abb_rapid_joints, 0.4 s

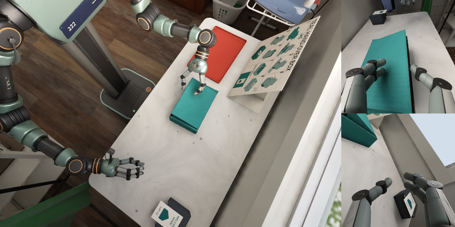R joints -11 47 90 132 -28 -60, 565 -385 158, 86 47 -21, 41 -37 83, 25, tips 0 -22 146, 12 20 147, -12 20 146. L joints 23 -1 78 52 -89 1, 568 40 121, 12 -80 -59, -98 -2 -18, 53, tips 0 35 146, 12 -34 147, -12 -36 147. Torso joints 702. Base. Camera 683 -278 853, -18 22 -96, 86 51 -4
T_ROB_R: MoveAbsJ [-11.1,46.6,89.9,132.1,-28.0,-59.8], vmax, fine, tool0;
T_ROB_R: g_MoveTo 24.8;
T_ROB_R: Set_thumb [0.0,-21.7,145.6];
T_ROB_R: Set_index [11.5,20.1,146.5];
T_ROB_R: Set_middle [-11.5,20.1,146.5];
T_ROB_L: MoveAbsJ [22.8,-1.3,78.5,51.8,-89.3,1.4], vmax, fine, tool0;
T_ROB_L: g_MoveTo 53.0;
T_ROB_L: Set_thumb [0.0,35.3,145.7];
T_ROB_L: Set_index [11.5,-33.8,147.0];
T_ROB_L: Set_middle [-11.5,-35.8,146.9];
Set_torso [702.3];
Set_base [0.0,0.0,0.0];

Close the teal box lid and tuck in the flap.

T_ROB_R: MoveAbsJ [-7.3,52.8,77.7,143.9,-37.9,-96.2], vmax, fine, tool0;
T_ROB_R: g_MoveTo 23.8;
T_ROB_R: Set_thumb [0.0,-20.7,145.6];
T_ROB_R: Set_index [11.5,19.8,146.6];
T_ROB_R: Set_middle [-11.5,20.2,146.4];
T_ROB_L: MoveAbsJ [29.4,-2.8,69.0,46.3,-96.4,10.4], vmax, fine, tool0;
T_ROB_L: g_MoveTo 49.1;
T_ROB_L: Set_thumb [0.0,34.7,145.5];
T_ROB_L: Set_index [11.5,-33.2,147.0];
T_ROB_L: Set_middle [-11.5,-30.6,146.7];
Set_base [0.0,-0.1,0.0];
